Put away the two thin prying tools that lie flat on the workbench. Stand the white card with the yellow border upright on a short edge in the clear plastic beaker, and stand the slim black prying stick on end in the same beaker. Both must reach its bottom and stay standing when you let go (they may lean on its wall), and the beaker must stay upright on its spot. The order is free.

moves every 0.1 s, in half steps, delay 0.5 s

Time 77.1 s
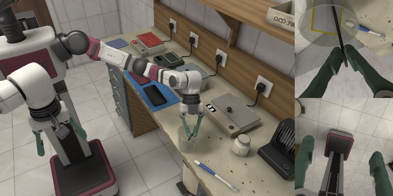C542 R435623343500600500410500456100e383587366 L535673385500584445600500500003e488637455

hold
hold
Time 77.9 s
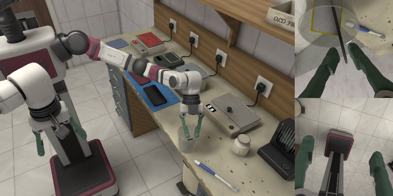C542 R435623343500600500410500456100e383587366 L535673385500584445600500500018e488637455

L499440553500502500540
L499458553500502500540
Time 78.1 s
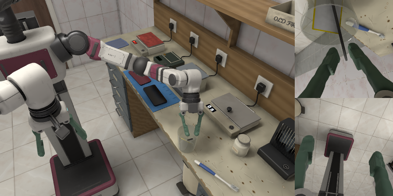C542 R435623343500600500410500456100e383587366 L535671386500584445600500500018e488636456

L499476545500500502540
L499488527500500502538
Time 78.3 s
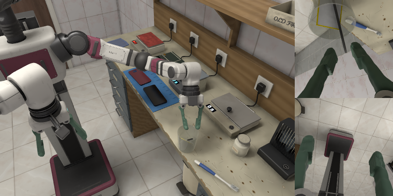C542 R435623343500600500410500456100e383587366 L535664390501584445600500500031e490633461

hold
hold
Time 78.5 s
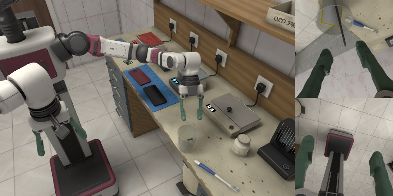C542 R435623343500600500410500456100e383587366 L535657396501584445600499500049e491627467

hold
hold
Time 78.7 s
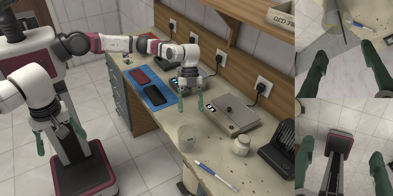C542 R435623343500600500410500456100e383587366 L535653403501584445600499500071e492618477

hold
hold
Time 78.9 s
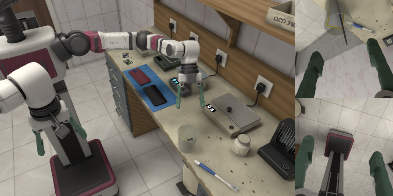C542 R435623343500600500410500456100e383587366 L535652404500584445600500500084e492617478

L500500500
hold
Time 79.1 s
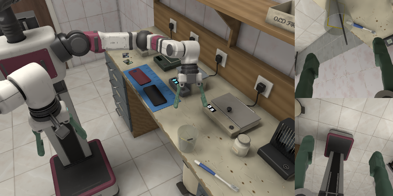C542 R435623343500600500410500456100e383587366 L535652404500584445600500500100e492617478

hold
hold
